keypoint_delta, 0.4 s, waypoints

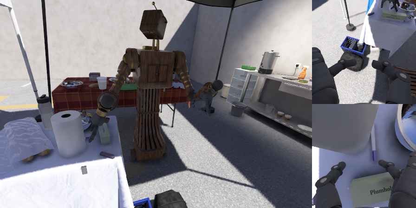R -358 520 711, -45 89 -11, -32 -5 94, 82, tips 0 -56 145, 23 103 129, 0 44 145, -23 98 133. L 291 387 867, -66 61 -43, -54 0 84, 34, tips 0 27 129, 23 -101 130, 0 -25 131, -23 -101 130. Camera 581, 2 39 92, 100 -6 0

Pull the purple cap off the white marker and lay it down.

R495504503495502530515505473t500513495i500500500m500481486r500505495 L500500500500500500500500500t500500500i500498499m500500501r500498499
